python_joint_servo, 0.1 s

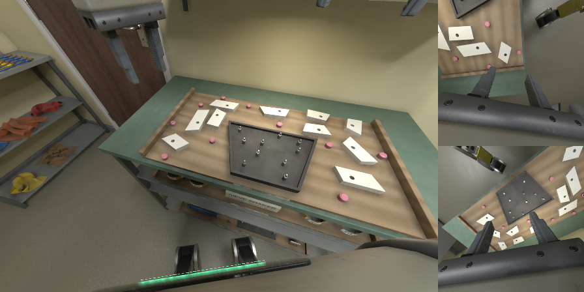R joints 159 41 -115 102 -37 105 -78, 306 -184 1197, 0 0 -100, 72 69 0, 66. L joints 139 21 -122 89 -45 84 -83, 431 97 1084, 0 0 -100, -71 71 1, 55. Torso joints 347. Base. Head -7 51. Camera 115 -9 1215, 62 -8 -78, -12 -99 0
right.servo_j([2.771, 0.722, -2.004, 1.781, -0.653, 1.828, -1.357])
right.gripper.move(0.066)
left.servo_j([2.428, 0.369, -2.132, 1.553, -0.777, 1.471, -1.449])
left.gripper.move(0.055)
torso.move(0.347)
base.move(0.000, 0.000, 0.000)
head.move(-0.123, 0.891)

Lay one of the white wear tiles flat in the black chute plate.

right.servo_j([2.712, 0.806, -2.047, 1.903, -0.748, 1.739, -0.887])
left.servo_j([2.323, 0.245, -2.226, 1.443, -0.772, 1.343, -1.042])
head.move(-0.121, 0.889)
